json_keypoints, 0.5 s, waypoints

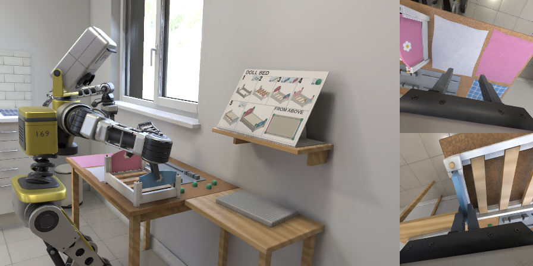R 339 -213 117, 26 0 -97, 0 100 0, 7. L 348 320 242, 9 0 -100, -1 100 0, 60. Base. Camera -316 -1362 547, 60 78 -18, 80 -60 6
{"right": {"points": [308.8, -213.2, 232.7, 339.5, -226.7, 116.7, 339.4, -199.6, 116.7]}, "left": {"points": [337.3, 320.2, 361.1, 347.4, 360.2, 241.5, 348.3, 279.9, 241.6]}, "base": [0.0, 0.0, 0.000]}

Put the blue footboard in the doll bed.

{"right": {"points": [308.4, -213.2, 211.6, 339.3, -223.1, 95.7, 339.2, -203.1, 95.7]}, "base": [0.2, 0.0, 0.000]}
